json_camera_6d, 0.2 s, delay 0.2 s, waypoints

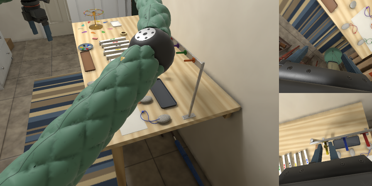R 91 -347 944, 40 59 70, 33 62 -71, 22. L -458 -274 865, -1 75 66, 81 40 -44, 110. Camera 688, 0 -75 -66
{"right": {"position": [0.091, -0.347, 0.944], "rotation": [0.855, -0.515, -0.059, 0.328, 0.625, -0.709], "gripper": 0.022}, "left": {"position": [-0.458, -0.274, 0.865], "rotation": [0.592, -0.532, 0.606, 0.806, 0.396, -0.441], "gripper": 0.110}}

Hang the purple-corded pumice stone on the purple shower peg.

{"right": {"position": [0.081, -0.345, 0.941], "rotation": [0.855, -0.515, -0.058, 0.328, 0.625, -0.709], "gripper": 0.022}, "left": {"position": [-0.458, -0.274, 0.865], "rotation": [0.592, -0.533, 0.605, 0.806, 0.395, -0.441], "gripper": 0.110}}
